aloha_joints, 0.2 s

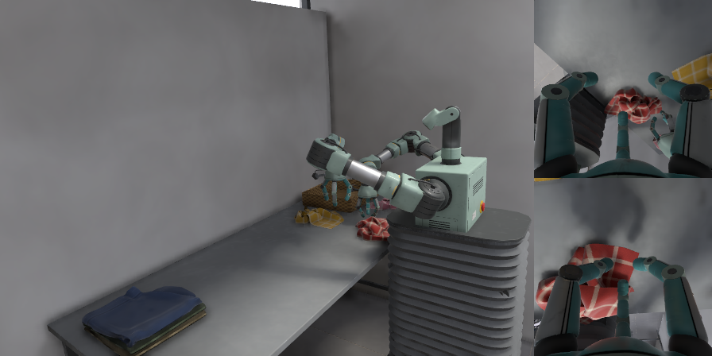R joints 109 42 -119 112 -107 83 -13, 459 -216 830, 0 0 -100, -58 -81 0, 34, tips 0 -25 147, 22 13 146, -22 13 147. L joints 119 24 -103 101 -96 102 36, 459 79 990, 0 0 -100, 100 -9 0, 80, tips 0 48 147, 42 -24 147, -42 -24 147. Torso joints 254. Base. Camera -368 1459 1492, 64 -73 -24, -76 -64 -8
[2.076, 0.418, -1.799, 1.766, -1.680, 1.778, 0.636, 0.56, 0.000, 0.048, 0.147, 0.042, -0.024, 0.147, -0.042, -0.024, 0.147, 1.898, 0.734, -2.071, 1.958, -1.865, 1.456, -0.225, 0.24, 0.000, -0.025, 0.147, 0.022, 0.013, 0.146, -0.022, 0.013, 0.147, 0.254, 0.000, 0.000, 0.000]

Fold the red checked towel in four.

[2.076, 0.418, -1.799, 1.767, -1.680, 1.778, 0.636, 0.56, 0.000, 0.049, 0.147, 0.041, -0.024, 0.147, -0.042, -0.025, 0.146, 1.876, 0.734, -2.074, 1.974, -1.888, 1.437, -0.193, 0.24, 0.000, -0.025, 0.147, 0.021, 0.013, 0.147, -0.021, 0.013, 0.147, 0.254, 0.000, 0.000, 0.000]
